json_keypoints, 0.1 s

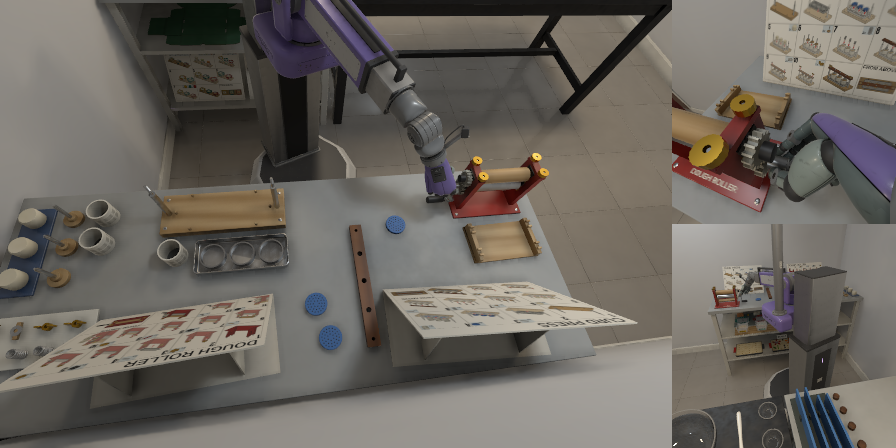R 694 166 949, -1 63 -78, 90 -33 -28, 14, tips 17 32 121, 24 62 123, 7 61 123, -8 28 65, -17 31 56. Base. Camera 949 -412 1705, -35 26 -90, 47 88 7
{"arm": {"points": [695.6, 90.7, 1042.2, 678.5, 171.7, 953.7, 709.4, 160.2, 943.9], "thumb": [17.5, 32.2, 121.5], "index": [24.1, 61.8, 122.6], "middle": [6.7, 61.4, 122.5], "ring": [-8.1, 28.1, 64.8], "little": [-16.7, 30.7, 56.4]}, "base": [0.0, 0.0, 0.000]}

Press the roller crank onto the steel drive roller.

{"arm": {"points": [697.4, 94.4, 1043.0, 686.4, 172.2, 951.7, 704.4, 165.5, 946.0], "thumb": [18.3, 61.3, 107.4], "index": [21.3, 45.4, 117.8], "middle": [5.3, 45.3, 114.7], "ring": [-8.3, 28.2, 62.8], "little": [-16.5, 31.2, 58.0]}, "base": [-0.1, -0.2, -0.001]}
